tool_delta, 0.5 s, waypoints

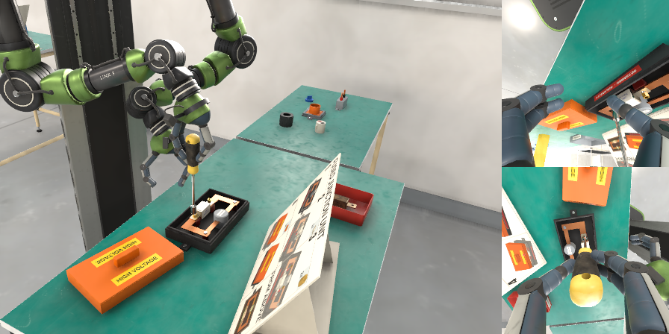R -116 459 862, -1 100 1, -88 -2 48, 22, tips 0 -21 145, 12 16 146, -12 20 145. L -200 605 950, 3 91 -41, 100 0 7, 59, tips 0 39 137, 12 -38 138, -12 -37 138. Base. Camera 685, 3 49 87, 100 -6 0

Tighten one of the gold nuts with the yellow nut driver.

R499497499501500483485t500526488i500479491m500476490 L500500500500500500499t500500500i500500500m500499500 B500500500
